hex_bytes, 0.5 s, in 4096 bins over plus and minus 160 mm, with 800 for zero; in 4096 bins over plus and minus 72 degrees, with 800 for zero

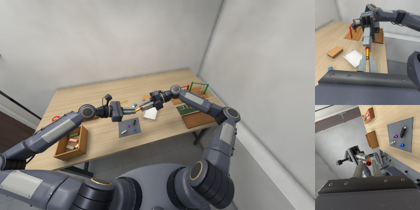R -92 482 399, -91 21 -37, 28 94 -17, 26. L -141 488 375, 83 44 35, 39 0 -92, 9. Camera 675, 0 76 65, 100 0 0

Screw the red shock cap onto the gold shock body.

800800800800800800FFF800800800800800800FFF
